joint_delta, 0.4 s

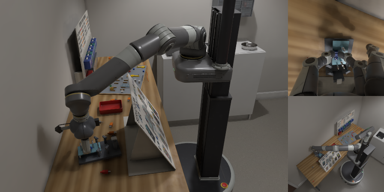R joints -63 72 -37 52 7 79 86, 574 506 921, 7 -14 -99, 30 -94 16, 5, tips 0 -14 175, 30 99 175, 0 14 177, -30 100 175. Torso joints 850. Base. Camera 289 1281 1611, 3 -87 -50, -100 -2 -4

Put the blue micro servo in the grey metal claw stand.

R533496529498525500467495t500520490i500500500m500467482r500500500 B500500500
